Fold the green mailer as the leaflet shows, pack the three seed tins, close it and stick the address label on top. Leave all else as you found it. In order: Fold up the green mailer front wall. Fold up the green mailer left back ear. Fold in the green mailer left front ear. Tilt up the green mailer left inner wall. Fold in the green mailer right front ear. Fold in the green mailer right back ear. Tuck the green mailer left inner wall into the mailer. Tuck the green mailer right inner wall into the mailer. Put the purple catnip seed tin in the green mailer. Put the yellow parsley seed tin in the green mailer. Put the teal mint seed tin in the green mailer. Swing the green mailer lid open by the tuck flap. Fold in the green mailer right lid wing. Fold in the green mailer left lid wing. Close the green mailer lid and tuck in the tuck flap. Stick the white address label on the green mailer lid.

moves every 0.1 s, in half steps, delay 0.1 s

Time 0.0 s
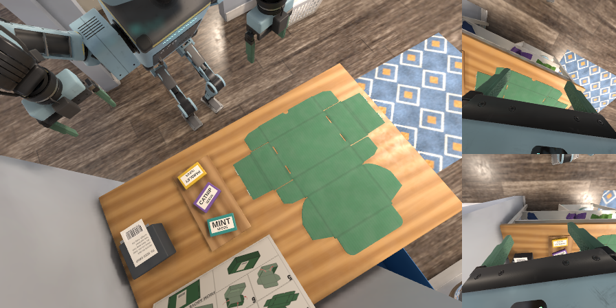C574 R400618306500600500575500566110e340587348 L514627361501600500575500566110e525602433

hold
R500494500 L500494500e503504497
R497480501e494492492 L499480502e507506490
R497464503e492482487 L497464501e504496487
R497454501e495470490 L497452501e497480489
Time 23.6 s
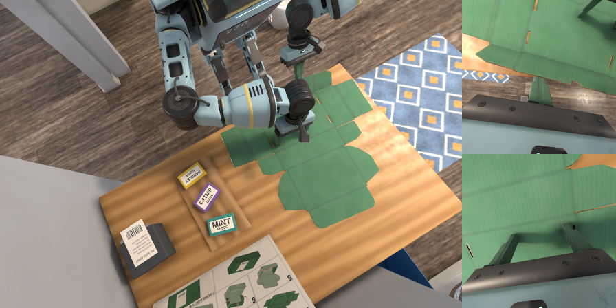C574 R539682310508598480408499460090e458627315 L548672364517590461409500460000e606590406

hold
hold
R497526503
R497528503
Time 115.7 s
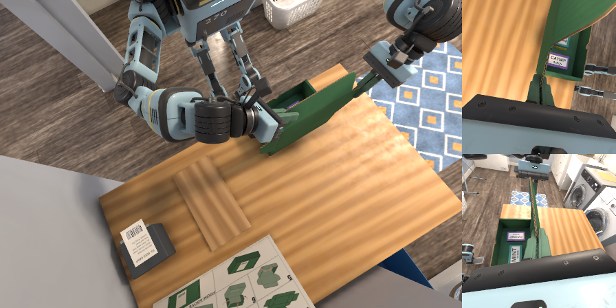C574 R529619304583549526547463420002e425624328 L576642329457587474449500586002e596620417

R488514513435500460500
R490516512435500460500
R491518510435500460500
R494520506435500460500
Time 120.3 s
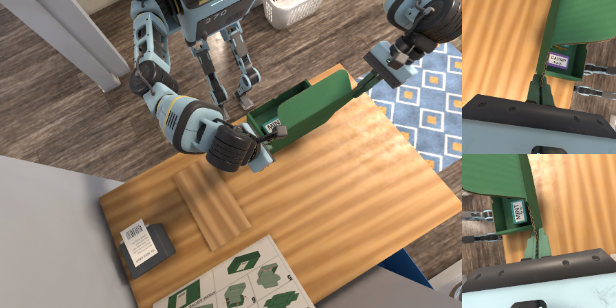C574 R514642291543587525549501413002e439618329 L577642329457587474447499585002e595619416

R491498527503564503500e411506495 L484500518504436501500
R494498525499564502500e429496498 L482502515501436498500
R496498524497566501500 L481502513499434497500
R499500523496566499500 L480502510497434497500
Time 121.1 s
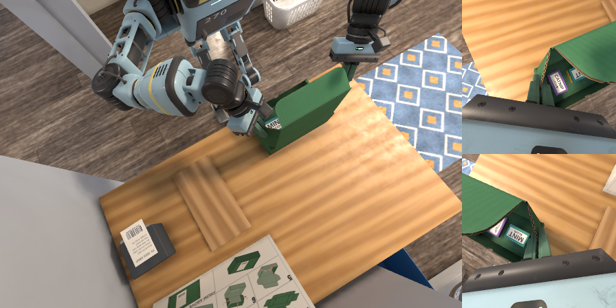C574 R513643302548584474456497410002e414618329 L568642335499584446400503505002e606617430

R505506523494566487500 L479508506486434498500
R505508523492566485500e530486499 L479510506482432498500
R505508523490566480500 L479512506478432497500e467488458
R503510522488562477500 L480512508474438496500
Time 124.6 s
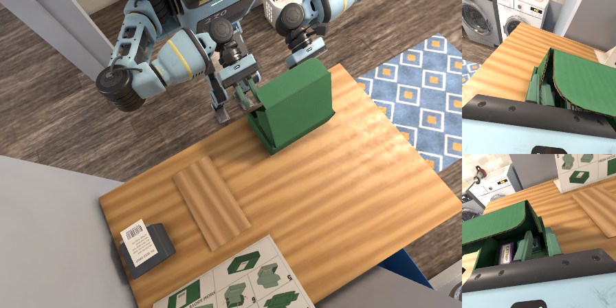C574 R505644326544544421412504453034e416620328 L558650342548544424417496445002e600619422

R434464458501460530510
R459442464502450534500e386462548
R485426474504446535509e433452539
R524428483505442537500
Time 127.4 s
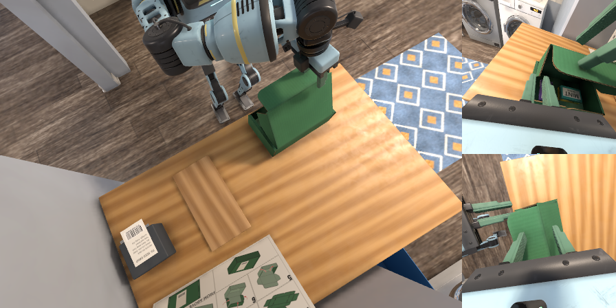C574 R547630336528596501550486414053e457598340 L552643355546545424416495446014e599606425

L592518496513526550500e581578654
L587526465516530562495e554592626
L575526444513532563500e527580578
L561522434510532560500e509568526
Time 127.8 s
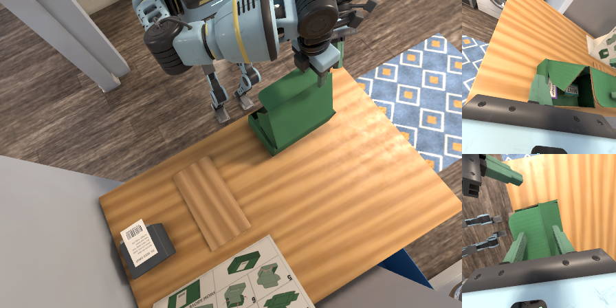C574 R547630337528596501550486414053e457598340 L571646356514564424414470458000e615619454

L548522429511530556500e497566478
L530520426511526552500
L513522426509524549500
L504518428508522547500
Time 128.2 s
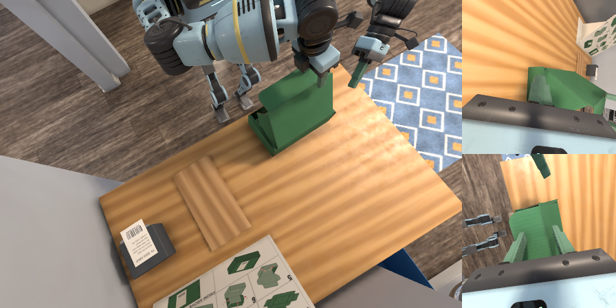C574 R547630337528596501550486414053e457598340 L582651339466566433428436473000e615632452

L496520440507520542500
L487518450505518535500
L485516455507516532500
L485516455507516532500
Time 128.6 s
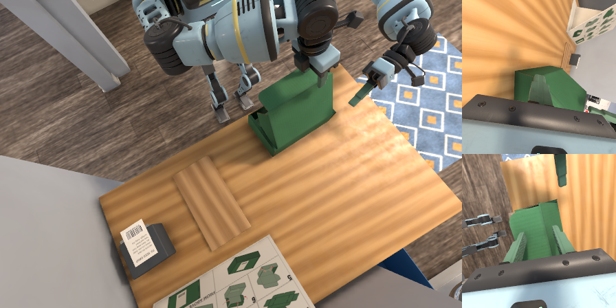C574 R547630337528596501550486414053e457598340 L580655327438555444447418478000e608639436

L477520455507516532500
L443532456505512525500
L416544461503506516500
L430548469
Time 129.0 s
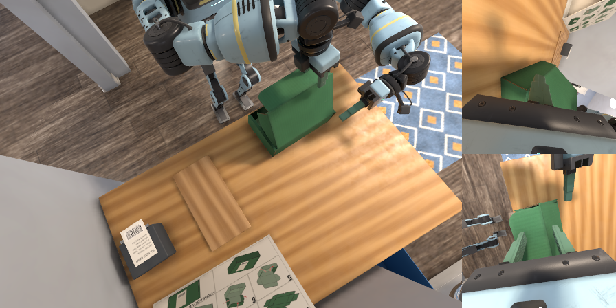C574 R547630337528596501550486414053e457598340 L571661318422543454462410479000e597643419

L460542481
L483524493
L496508499
hold
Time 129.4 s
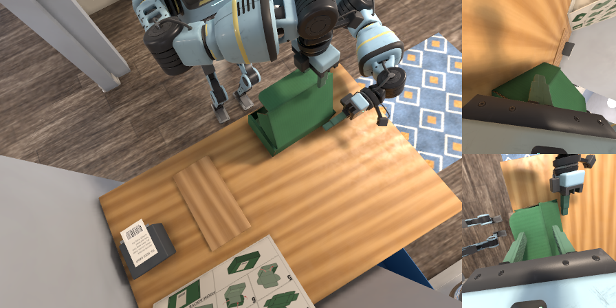C574 R547630337528596501550486414053e457598340 L563668314422542454464409479000e592648416

hold
R506502502500496500500 L504510506
R509506505500494500500 L506520513
R501522517498496499500 L504520520
R490538526495498496500 L499512523
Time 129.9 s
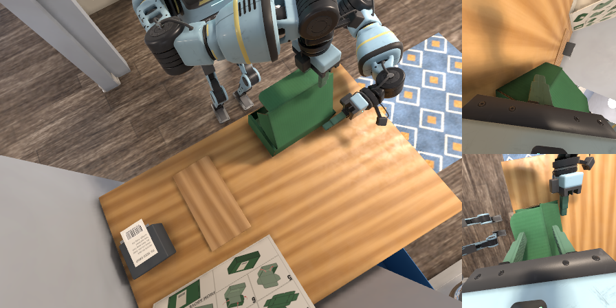C574 R548631337528596501552486416053e458598341 L563670315422542454464409478000e593649417

R483548526495500496500 L495506515
R485548520493500496500
R491544514492500493500 L498500499500502500500
R495538509488500492500
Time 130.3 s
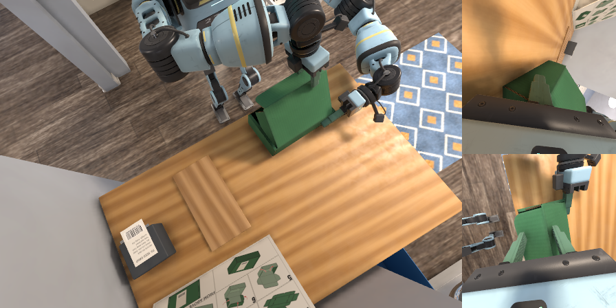C574 R545639342530595498552481417053e453602337 L563672319422542454464409479000e595651421

R497536503486500491500
R500536500486500491495
R501532496484500491500
R501528496482500490497
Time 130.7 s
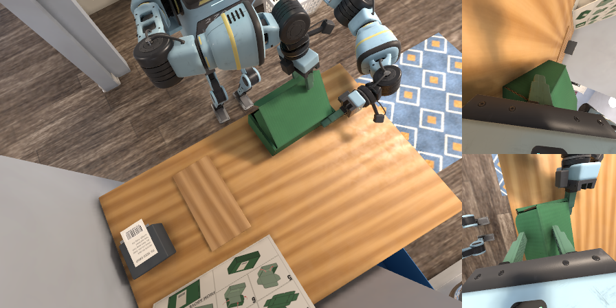C574 R544646344535593490551472419053e449604335 L563672319422542454463409479000e595651420

R504524495481500488500
R504522495481500488497e490500497
R502520492484500491500e492494499
R502514492490502493500e496500499 L500502500
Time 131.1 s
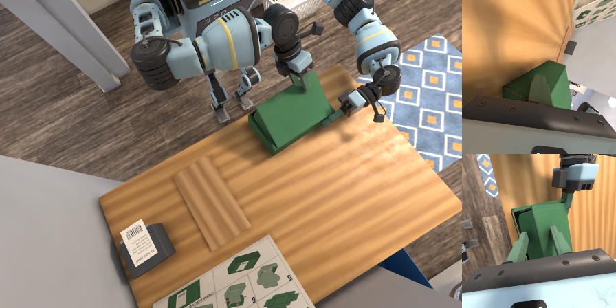C574 R544651344544587477548455425045e447604334 L563672318422542454463409479000e595651420

R504508495495502496500e499506497
R504504495e502500501
Re502500501
hold
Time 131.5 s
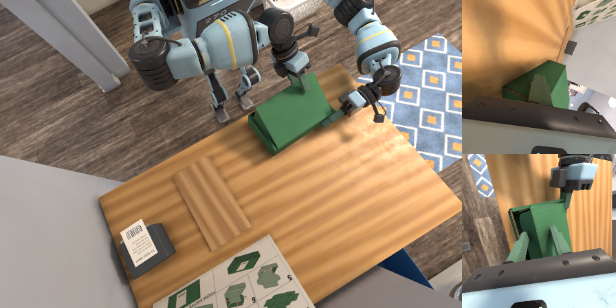C574 R544653344546584473546451426045e446604334 L563672318422542454463409479000e595651420

R504504495498500499500
R501510496491500495500
R501518498486500491500
R499522497484502491497
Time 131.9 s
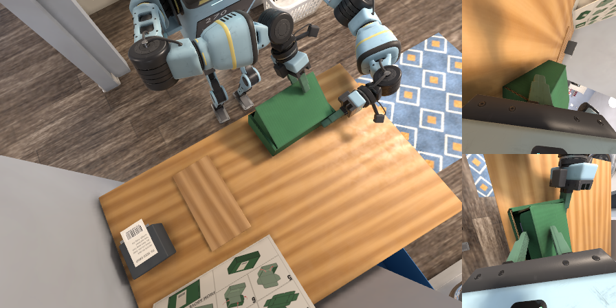C574 R544653344547584472546450427045e446604334 L563672318422542454463409479000e595651420

R500522500486500491510
R497518501495500496503
R497512503505500504510
R496504505519500512500
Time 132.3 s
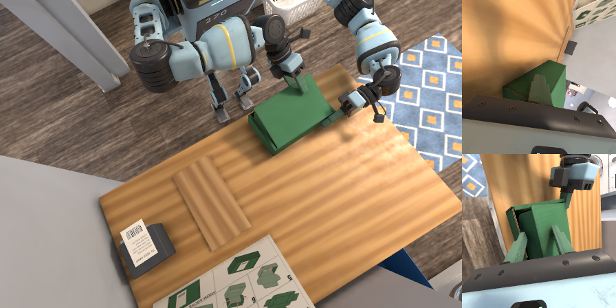C574 R544658345552578464543440432055e445606333 L563672318422542454463409479000e595651420

R493504508531500521505
R493506510533500521500
R492508512531500521505
R493514515526500517500
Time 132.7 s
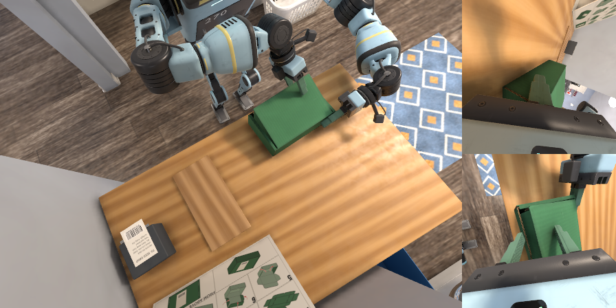C574 R542658346542588479548459423061e446607333 L563672318422542454463409479000e595651420

R494518511521500513500e508508501
R495522509514500509500
R496524505506500506500
R499522504505500504500
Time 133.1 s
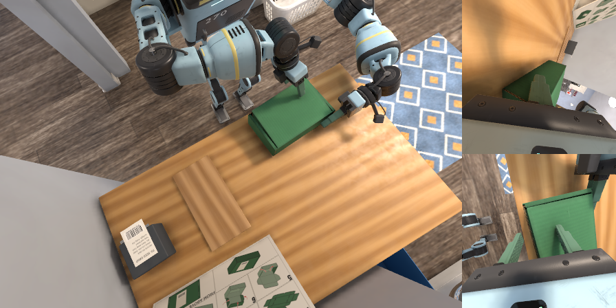C574 R541662348533594493551476418067e448609333 L563672318422542455463409479000e595651420

R499518502
R499514502
R499510502501500503500
R500506500
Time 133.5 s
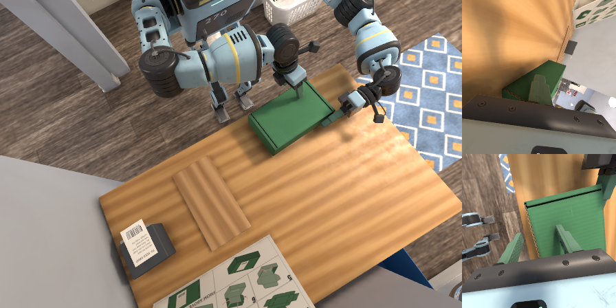C574 R541665349532595495552478417067e449611333 L563672318422542454463409479000e595651420

hold
hold
R483462493 L518476502
R464424480499500497493 L538454506501500498500
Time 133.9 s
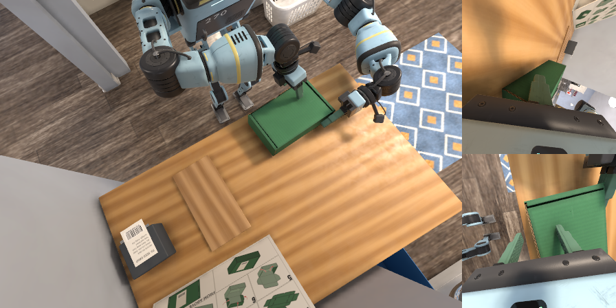C574 R541666349531595495552479417067e449611333 L563672318422542454463409479000e595651420

R441424456492500493500 L545442517500500487500
R421454437486500491492 L540448525498502472500
R413470424482500490500e390492490 L537452535498504453500
R412472421480500489493e385496497 L533456542499504439500
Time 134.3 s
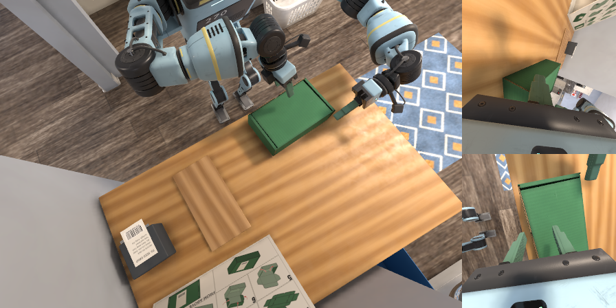C574 R529653341535593490551472419052e434606331 L572661322426550455454413480000e599643423

R411472423482500490500e387504504 L528456549497504432500
R411472423483500488492e389510511 L525462554497504430500
R414472422483500488500 L515466559499506430500
R413472424482500490493 L503468562499506432500
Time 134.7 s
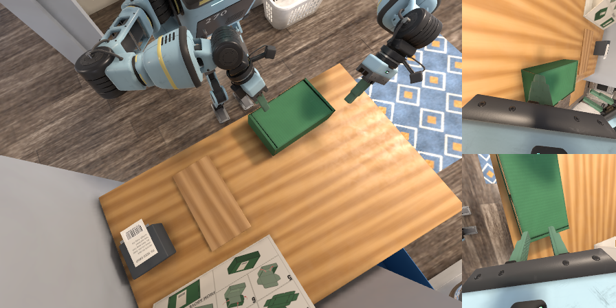C574 R512647326542588479549459423038e410607332 L577653330452575455422439483000e607629432

R416474427482500490500 L498474566499506432500
R425476434484500491500 L494474563498504434500
R454486460489500494500 L495484542499502456500
R483496486 L498494518500502481500
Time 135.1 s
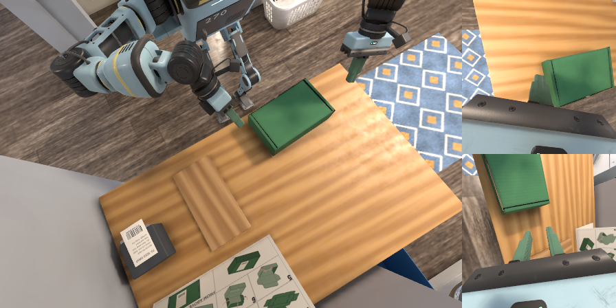C574 R492641308550580467544444430030e390612337 L578646346498588453401491487000e610617440

R503500499
hold
hold
hold
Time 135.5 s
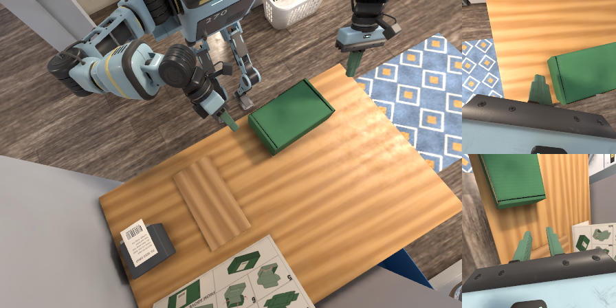C574 R490640307550579466544442431030e388612338 L578645348506588453401500487000e610615441

L498500499
hold
R500500500 L498500499
L497500501
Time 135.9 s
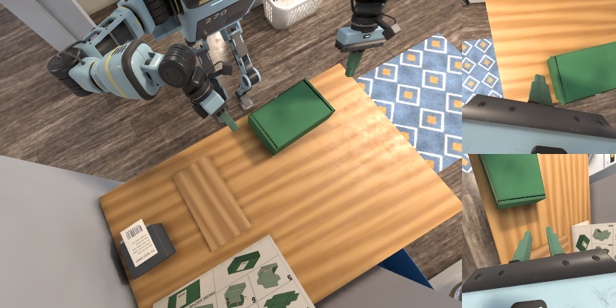C574 R490640307550579466544442431030e388612338 L578645348505588453401499488000e610615440

hold
L500500500
hold
R492502504506502500500
R457508522535504496500
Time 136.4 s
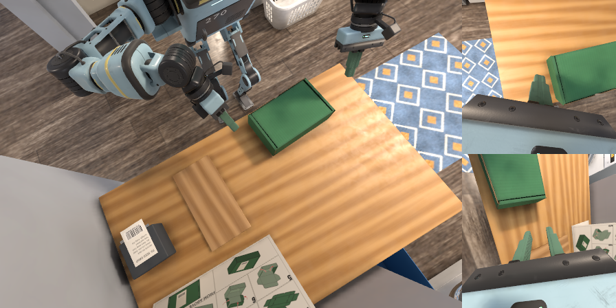C574 R490640307550579466544442431030e388612338 L578645348505588453401499488000e610615440

R425510545564506491500e437518532 L500500500501500498500
R434494555573506475500
R466470554572506460500
R494448538567512448500
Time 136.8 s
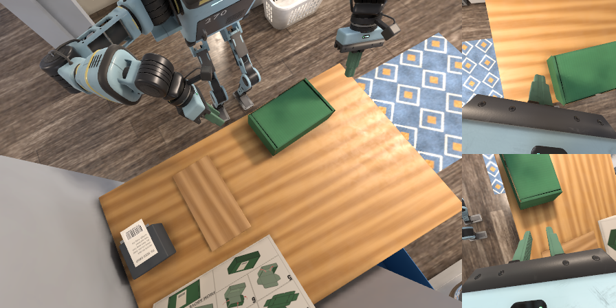C574 R480641313554584489539464415030e378616343 L578645348506588454401500488000e610615440

R507432519563518442500
R506422496557524439500
R500416473555532440500
R491416449552538441500
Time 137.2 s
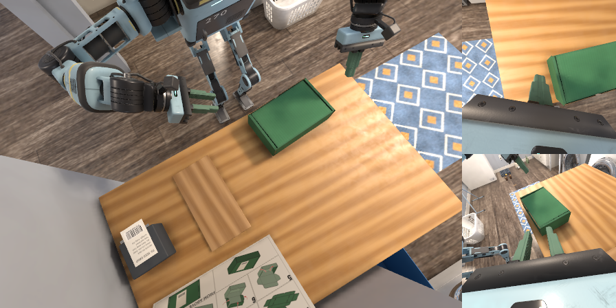C574 R479630320582554516521497402030e369622349 L578645348506588454401500488000e610615440

R482422431551542445500
R469434412552546449500
R455444399551550451500
R439462388553554454500
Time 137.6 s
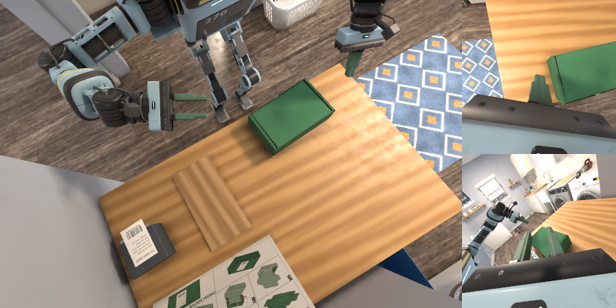C574 R475611305600507498496535406030e363625355 L578645348506588453401500488000e610615440

R426482384553556458500
R414504382553558465500
R406522388554558469500
R407538403551552472500
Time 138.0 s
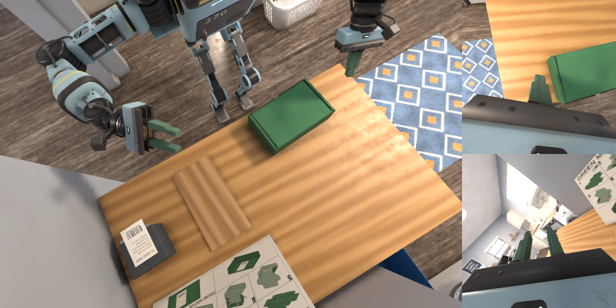C574 R459607281589486457478571433030e358627360 L578645348506588454401500488000e610615440

R409550418545548477500
R405564430546548481500
R396580437552550483500
R392596451555550484500
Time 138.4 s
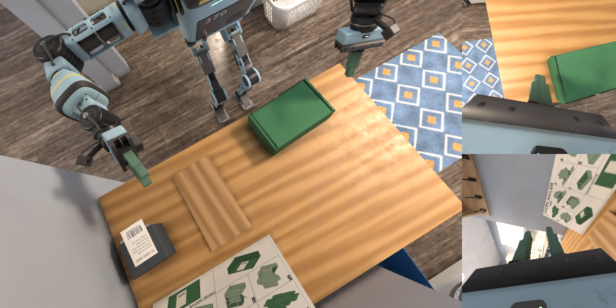C574 R439617263564494424476593472030e355627364 L578645348506588454401500488000e610615440

R391606465557550487500
R399606482554546490500e491504514 Le502500501
R410600499549540492500
R437574505535530495500
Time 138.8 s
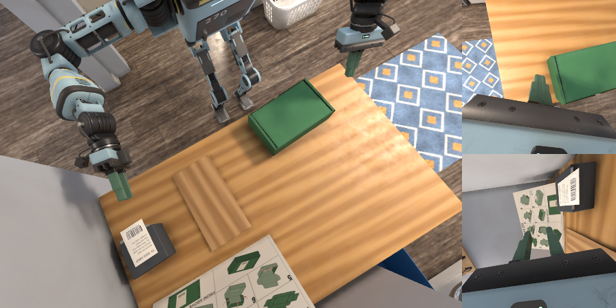C574 R418636255537519409483598514030e353626368 L578645348506588453401500488000e610615440

R472532503518514497500
R494508500
hold
hold
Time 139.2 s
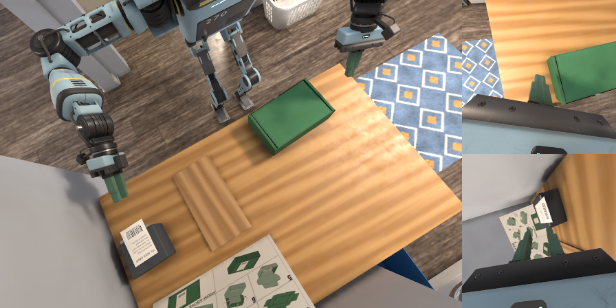C574 R407648256523538410491593537030e352626369 L578645348506588454401500488000e610615440

R499512491490500499500
R497524484482502496500
R497530482479500493500
R499530485479500493500
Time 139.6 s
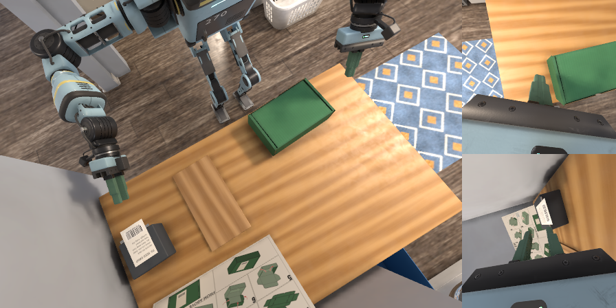C574 R407650255523533409492594532030e352627369 L578645348506588454401500488000e610615440

R498530487480500496500
R499526485480500496500
R497526484481500494500
R497526484481498494500
